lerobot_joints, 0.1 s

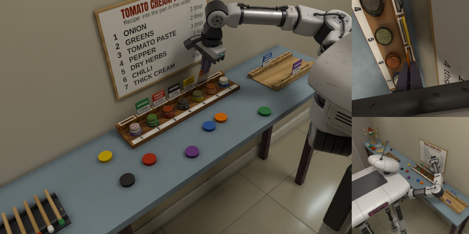R joints 60 109 -74 109 102 -89 143, 730 -4 821, 25 0 -97, 97 0 25, 3. Torso joints 365. Base. Camera 16 618 1379, 65 -43 -63, -61 -79 -8
{"j1.pos": 59.6, "j2.pos": 108.9, "j3.pos": -73.6, "j4.pos": 109.4, "j5.pos": 101.7, "j6.pos": -89.4, "j7.pos": 143.3, "grip.pos": 3, "t1.pos": 364.6, "forward.pos": 0.0, "left.pos": 0.0, "turn_left.pos": 0.0}

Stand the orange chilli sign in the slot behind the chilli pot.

{"j1.pos": 59.3, "j2.pos": 108.1, "j3.pos": -74.6, "j4.pos": 109.4, "j5.pos": 100.6, "j6.pos": -88.8, "j7.pos": 143.3, "grip.pos": 5, "t1.pos": 364.6, "forward.pos": 0.0, "left.pos": 0.1, "turn_left.pos": 0.0}
